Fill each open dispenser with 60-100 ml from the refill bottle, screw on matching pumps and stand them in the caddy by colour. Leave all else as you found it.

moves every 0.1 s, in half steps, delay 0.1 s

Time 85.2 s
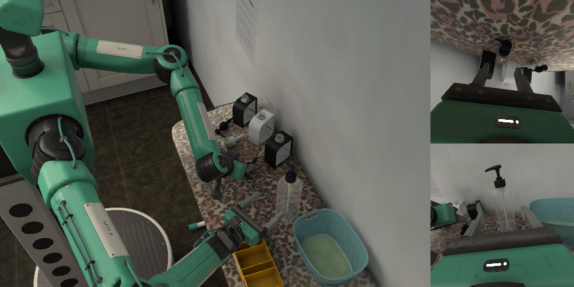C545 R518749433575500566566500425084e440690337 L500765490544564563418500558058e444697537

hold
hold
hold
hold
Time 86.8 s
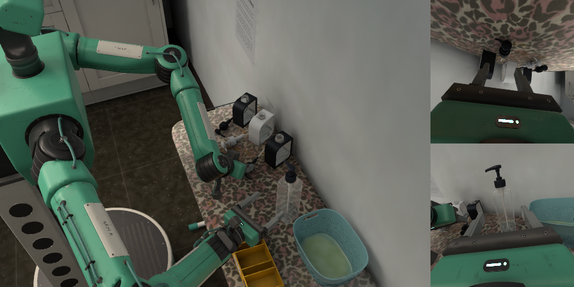C545 R518749433575500566566500425084e440690337 L500765490544564563418500558058e444697537

hold
hold
hold
hold
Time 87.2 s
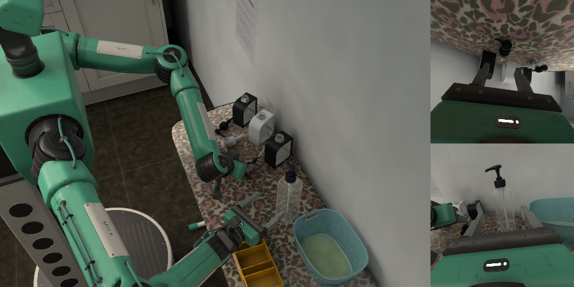C545 R518749433575500566566500425084e440690337 L500765490544564563418500558058e444697537

hold
hold
hold
hold
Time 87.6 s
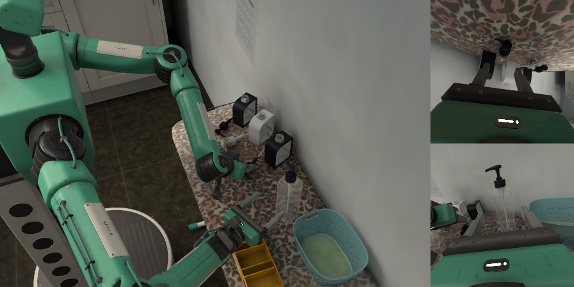C545 R518749433575500566566500425084e440690337 L500765490544564563418500558058e444697537

hold
hold
hold
hold
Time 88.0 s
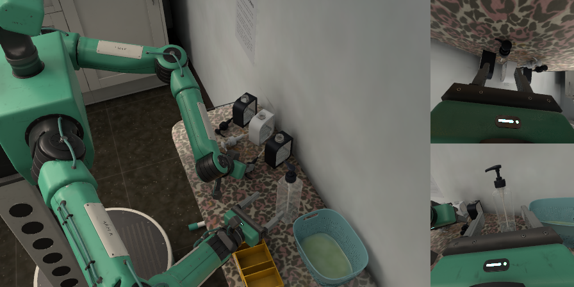C545 R518749433575500566566500425084e440690337 L500765490544564563418500558058e444697537

hold
hold
hold
hold
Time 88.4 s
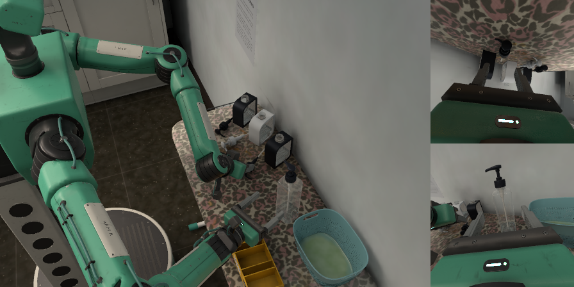C545 R518749433575500566566500425084e440690337 L500765490544564563418500558058e444697537

hold
hold
hold
hold
